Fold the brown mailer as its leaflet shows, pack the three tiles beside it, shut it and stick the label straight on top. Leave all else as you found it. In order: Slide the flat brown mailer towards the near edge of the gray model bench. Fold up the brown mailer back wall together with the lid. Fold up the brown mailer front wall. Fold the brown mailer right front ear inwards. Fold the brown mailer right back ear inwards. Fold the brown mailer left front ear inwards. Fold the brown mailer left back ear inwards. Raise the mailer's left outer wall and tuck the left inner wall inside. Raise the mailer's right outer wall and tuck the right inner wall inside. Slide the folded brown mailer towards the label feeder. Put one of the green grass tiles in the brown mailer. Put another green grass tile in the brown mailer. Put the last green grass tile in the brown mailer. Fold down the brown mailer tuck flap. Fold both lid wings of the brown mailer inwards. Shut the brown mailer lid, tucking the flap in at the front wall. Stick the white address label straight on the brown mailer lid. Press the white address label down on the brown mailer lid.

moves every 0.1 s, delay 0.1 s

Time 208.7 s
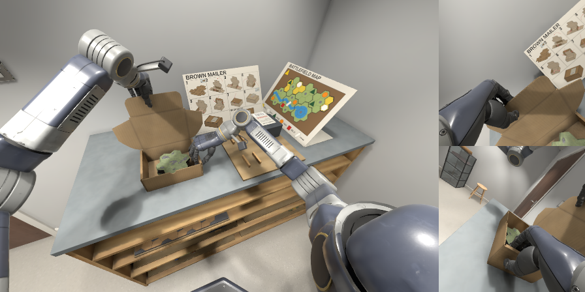C543 R475618355467594491409466477010t515530625i521554626m504556626r488561621l473565609e566602316 L435564375494597522523523405004t515464624i521446626m504444625r487446622l472444609e400555284 E481543

Rt501516496i500495497m500498498r500489500 Lt500501500i500501499m500504500
Rt503524492i500492496m500496497r500493499 Lt500498499i500502499m499500500r500503500l500503500
Rt503524491i499491496m500495497r501495498l500499500 Lt500491497i499506498m500500499r500503500l500503500
Rt503524491i499490496m500494497r501493497l500498500 Lt501482494i499510497m500502498
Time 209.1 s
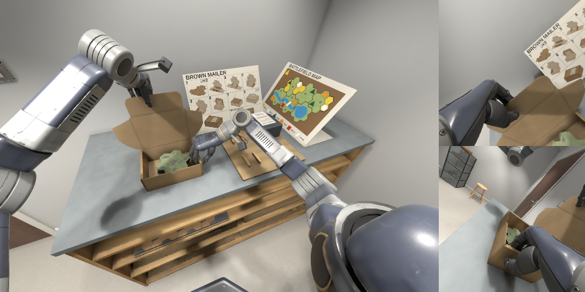C543 R475618355467594491409466476006t515533625i521553625m504555625r487557623l473565609e565602316 L435564375494597522523523405001t516464624i521447625m504447625r487450622l472448609e400555284 E481543

Ri499489496r501493497 Lt502478491i499513495m500504498r501504498
R500499499500501500500t503522492 L500499496504499501500r501505498l501502499
Rl500498499 L502500492512499502500t502480492
R500500499 L503501489517500504500t501480492r501504498
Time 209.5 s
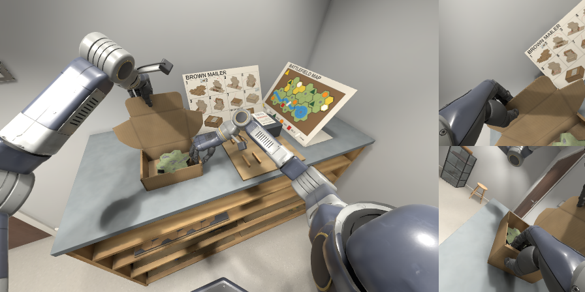C543 R475618355467594492409466477006t515533624i521553625m503555625r487557623l472564610e565602316 L435564375493596526524527407000t516461624i522448626m504448624r487450622l472449609e399556283 E481543

R500502499 L503502488519500505500r501504498
R500503499 L503504489519500504500e484518486
L502506491518500504500
L501508493518499504500
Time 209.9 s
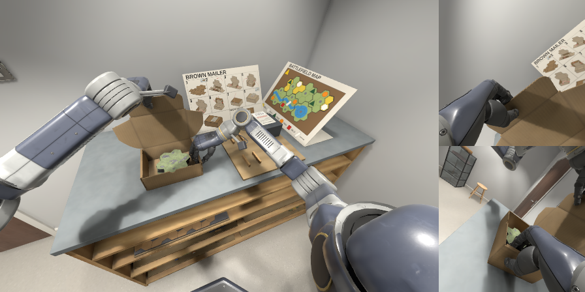C543 R475617356467594492409466477006t515533624i521553625m503555625r487557623l472564609e565601317 L437563371487584552520554418000t516462624i523448626m504448624r488450622l472449609e392562278 E481543

L501510495519499504500
L501513496519500504500
L500517496518500504500e496530488
L500520497518499503500e499532488
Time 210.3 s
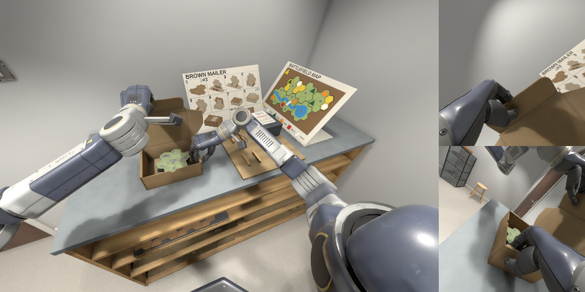C543 R475617356467594492409466476006t515533624i521553625m503555625r487557623l472564609e565601317 L437565370481565574515576437000t516461624i523448626m504448624r488450622l472448609e388573273 E481543

Rr501492496l501499500 L500522499518499503500t501482493i497514494e501534488
L499523500518500504500
L499523501518500504500
L498523502518499503500e508528491
